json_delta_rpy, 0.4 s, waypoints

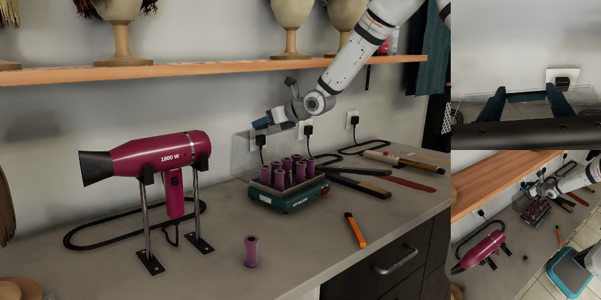R 137 -705 225, 16 -90 -40, -98 -18 0, 60. Camera 770 121 440, -49 -83 -28, -86 51 -2

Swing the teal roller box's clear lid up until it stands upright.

{"arm": {"position": {"x": 0.0, "y": -15.9, "z": -10.7}, "rotation": {"roll": -0.6, "pitch": -0.3, "yaw": -0.8}, "grip": 0.53}}
